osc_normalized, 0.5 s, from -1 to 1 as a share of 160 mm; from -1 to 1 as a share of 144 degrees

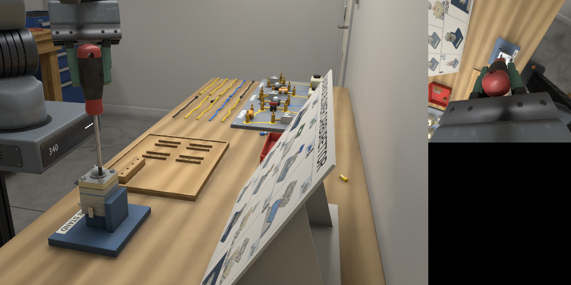R 413 -278 1091, 16 -27 -95, -86 -50 0, 32. Base. Camera 707 -832 1221, -18 92 -36, 98 20 1

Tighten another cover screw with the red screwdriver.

[-0.032, -0.059, -0.002, 0.000, -0.001, 0.377, 1.00, 0.000, 0.000, 0.000]
